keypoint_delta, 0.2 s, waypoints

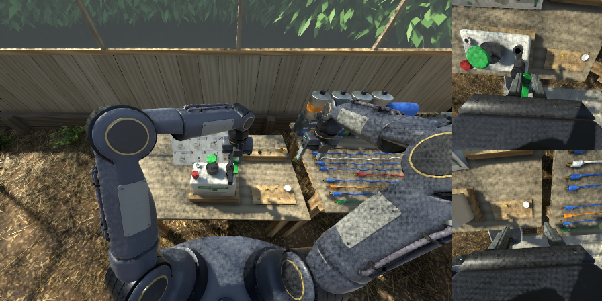R 346 489 393, 0 100 0, 100 0 0, 72. L 42 508 387, -1 100 0, 100 1 -2, 21. Base. Head 0 49. Camera 798, 0 75 66, 100 0 0

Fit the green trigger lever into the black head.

R499500500501500500501499500 L490505496479500498521500498 B500500500 E498500
